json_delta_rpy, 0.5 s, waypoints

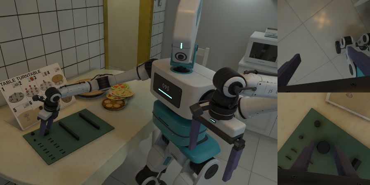R 638 -409 38, 23 -25 -94, -72 -69 0, 51. L 270 385 342, 0 0 -100, 0 -100 0, 128. Base. Camera 717 690 820, -47 -75 -47, -86 51 5

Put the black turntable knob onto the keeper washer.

{"right": {"position": {"x": 3.2, "y": -3.1, "z": -13.0}, "rotation": {"roll": 0.0, "pitch": -0.2, "yaw": 0.1}, "grip": 0.19}, "left": {"position": {"x": 0.0, "y": 0.1, "z": 0.0}}, "base": {"forward": -0.1, "left": 0.0, "turn_left": 0.0}}
